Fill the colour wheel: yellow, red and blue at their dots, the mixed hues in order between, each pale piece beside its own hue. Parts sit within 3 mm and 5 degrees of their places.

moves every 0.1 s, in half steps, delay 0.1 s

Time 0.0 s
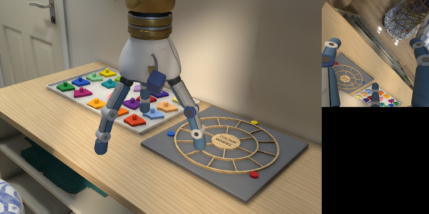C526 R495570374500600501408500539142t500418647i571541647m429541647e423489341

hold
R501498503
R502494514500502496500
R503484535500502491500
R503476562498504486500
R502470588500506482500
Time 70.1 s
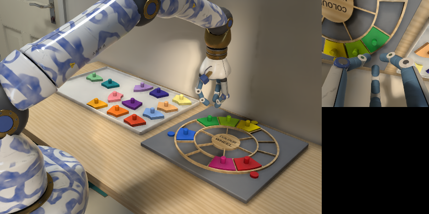C526 R537617503504600509446494584022t500481646i516509647m484510647e486533437

R376500553495500502500
R376500553495500502500
R376500553494500504500
R376500553
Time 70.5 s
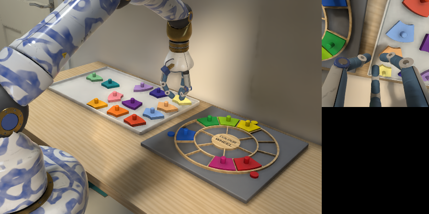C526 R510617514503600505446497584022t500481646i516509647m484510647e474526443

R377500551496498503500
R381502548495500502500
R398516544495500502500
R422528535
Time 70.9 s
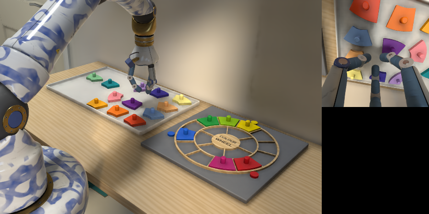C526 R484618525501600501446500584022t500482646i516509647m484510647e462526450

R455528520499500502500
R480520508
R495512502
hold
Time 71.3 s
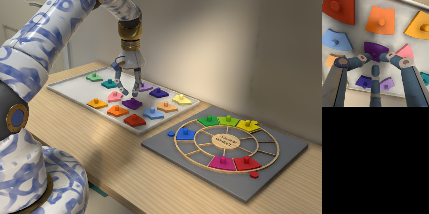C526 R475623529501600500446500584022t500481646i516509647m484510647e457530455

hold
hold
R501506498
R501514498
R503522499
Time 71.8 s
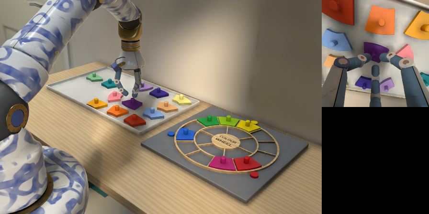C526 R475624529500600500446500584022t500482646i516509647m484510647e457530455

R503526499
R501520498
R500512500t500502501i497498500m503498500
Rt500504501i495497500m505497500
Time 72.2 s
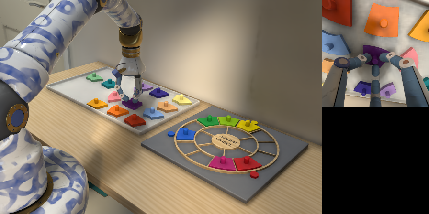C526 R475629529500600500446500584022t500481646i516509647m484510647e458533456

R500502500t500504501
Rt500503499i496498498m504497498
R500498500t500510496i489493494m512493494
R500488500t500506497i494496497m507496496
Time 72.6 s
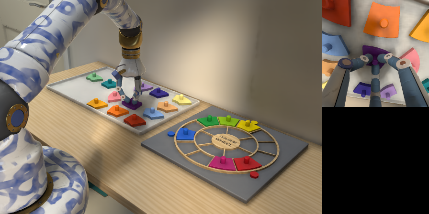C526 R475629529500600500446500584012t500485647i512507647m488507647e458533456

R501476498t500506497i493496497m508496496
R504454491
R512440479
R529448454499500502500m507495496
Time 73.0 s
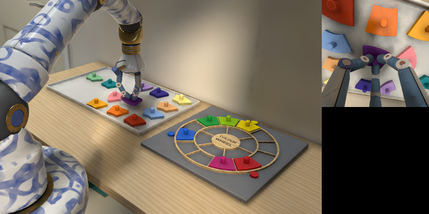C526 R476624528501600500446500584009t500487646i511506646m489506646e457530455

R544468428496498503500
R558484408496498503500t500507497i492495496m508495496
R565494396496500503500i491495495m509494495
R567498390496500505500t500508497i490494495m510494495
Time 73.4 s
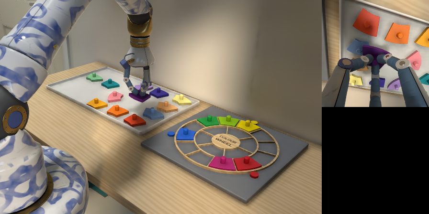C526 R485616514500600499445500584009t500487646i510506646m489506646e461518445

R566500392i491495495
R568500393495500502500
R569498391495500502500t500507497i493495496m509495496
R567500390496500503500t500506497i494496497m507496496
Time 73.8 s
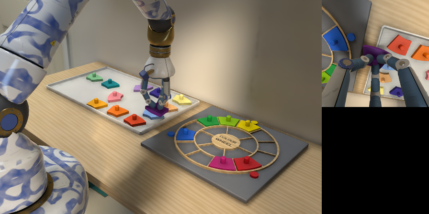C526 R500616490498600497445501584009t500487647i510506646m489506646e468510431

R567500390496498503500t500505497i495497497
R568498393496498503500t500504498i496497498m505497497
R567500395495500502500
R560502405495500502500t500505498i495497497m506497497
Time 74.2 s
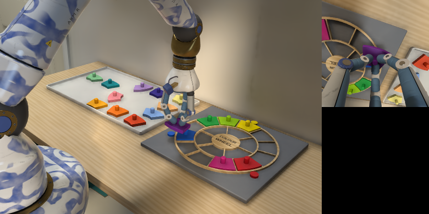C526 R514616466496600496444501583010t500486647i511506646m489506646e473506419

R551506418496500503500i494496497m507496497
R535520442
R519534467
R506532487m506496497
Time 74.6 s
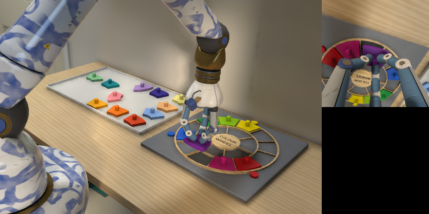C526 R525618449494600494444502583010t500486647i511506646m489506647e478506412

R503522499i495497497m505497497
R500510500
Rt500504498
hold
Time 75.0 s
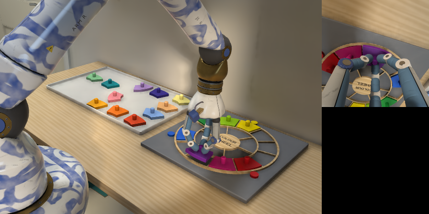C526 R526623447494600493444502583010t500486647i511506646m489506647e481509413

Rt500505498
R501500503t500506497i494497497m506496496
R501504503498498499500i493496497m507496496
R500510504497496496500
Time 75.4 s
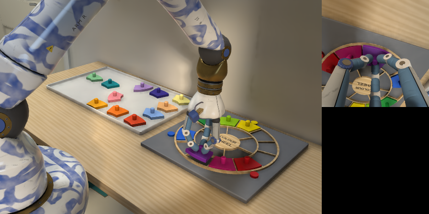C526 R527624447494600493444503583009t500486646i511506646m489506646e481509413

R502512505500496496500t500507497i492495496m508495496
R505510504502498496500t500505498i494496497m506496497
R502508501505500494500t500502499i498499499m502499499
R496508498512500490500t500499500i501500500m499500500
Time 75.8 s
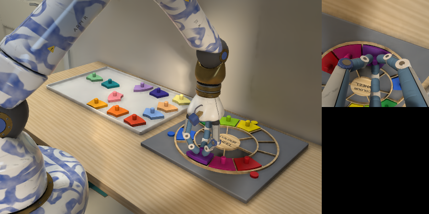C526 R527626448497600493443504582009t500486647i510506646m489506646e481510414

R496506498511500492500t500499500i501501500m499501500
R499504497504500495500t500498500i502501500m498501500
Rt500498500i502501500m498501500
Rt500496500i503502500m497502500
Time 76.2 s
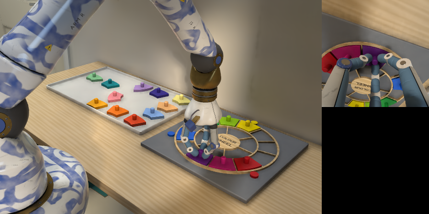C526 R527627448502600498443503582014t500484647i512507647m488507646e480508413

Rt500498500i503502500m497502500
Ri503502500
R500498500m498501500
R500488500
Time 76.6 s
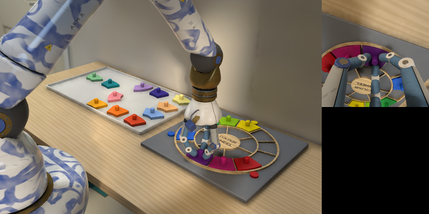C526 R527627448502600498443503582020t500481647i516509646m485509646e479508413

R497474501
R491458509t500499500
R480448523
R457462548502498501500
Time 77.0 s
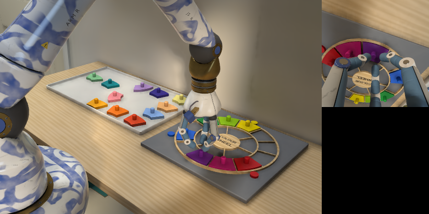C526 R525620449503600499443503582022t500481647i516509647m484509646e477505411

R433482572
R418496589500498500500
R410500596499496502500e465502549
R410500598501496503500
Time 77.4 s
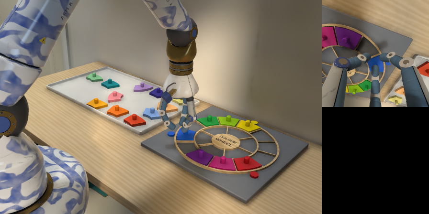C526 R510617466502600499441502581022t500481647i516509647m484509646e470502416

R409500600
R410500598502498501500
R411504595501496503500
R425516581
